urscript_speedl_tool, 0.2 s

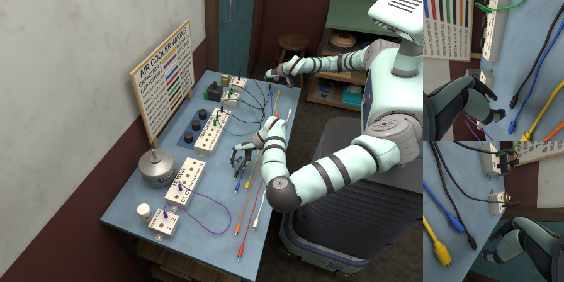R 298 771 1135, 16 83 54, -95 -1 30, 12, tips 13 22 105, 13 56 105, 6 36 62. L 85 772 577, -22 83 -52, 92 0 -38, 12, tips 13 -22 104, 13 -57 105, 5 -36 62. Base. Camera 1581, -1 74 68, 100 2 0

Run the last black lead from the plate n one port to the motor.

speedl(in_tool([0.050, -0.001, 0.067, -0.11, -0.53, -0.16]), a=5) # right
rq_move(217) # right
set_thumb([0.000, 0.000, 0.000]) # right
set_index([0.000, 0.000, 0.000]) # right
set_middle([0.000, 0.000, 0.000]) # right
speedl(in_tool([0.052, -0.001, 0.063, 0.09, -0.55, 0.08]), a=5) # left
rq_move(215) # left
set_thumb([0.000, 0.000, 0.000]) # left
set_index([0.000, 0.000, 0.000]) # left
set_middle([0.000, 0.000, 0.000]) # left
set_base([0.000, 0.000, 0.00])
